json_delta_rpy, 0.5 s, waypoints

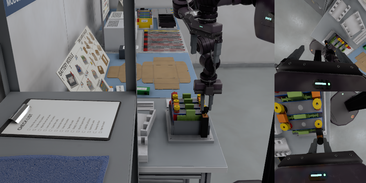R 410 -83 163, 0 0 -100, -85 53 0, 21. L 511 -5 439, 0 0 -100, 0 -100 0, 110. Base. Camera 1296 849 829, -46 -78 -42, -86 51 -2

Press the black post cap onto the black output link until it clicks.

{"right": {"position": {"x": -0.2, "y": -0.8, "z": -3.6}, "rotation": {"roll": -0.1, "pitch": 0.0, "yaw": -0.5}, "grip": 0.09}, "left": {"position": {"x": 0.3, "y": 0.3, "z": 0.0}}, "base": {"forward": 0.0, "left": -0.1, "turn_left": 0.0}}
